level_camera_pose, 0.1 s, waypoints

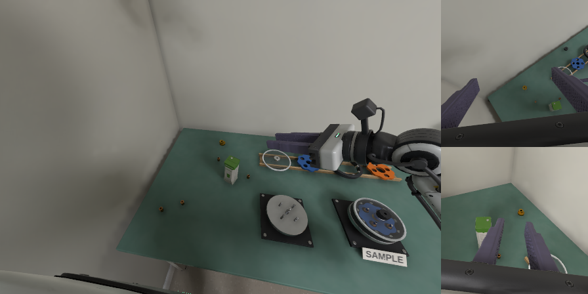R 166 295 329, -60 48 64, 73 -1 69, 36. L -99 -86 457, 40 76 52, 79 0 -61, 128. Base. Camera 516, 0 70 72, 100 0 0
R541574332440548564573499569036 L475479364540576552579500439128 B500500500

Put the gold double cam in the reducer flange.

R529586352444555562574500567036
